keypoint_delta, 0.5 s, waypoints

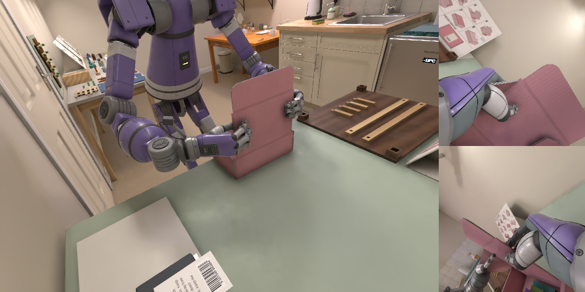R 23 296 527, 66 0 75, 75 0 -66, 3, tips 14 33 123, 22 51 124, 4 51 124, -12 52 120. L 149 298 608, -52 -1 -85, -85 0 52, 2, tips 15 -40 122, 20 -57 123, 5 -57 123, -12 -61 120. Base. Camera 1261, -8 56 83, 99 14 0

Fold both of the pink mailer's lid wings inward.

R500499500503501497496500503t502525489i498485493m501493496r500498499 L511501511466499523523498485t500521502i500480502m500482502r500484501 B500500500
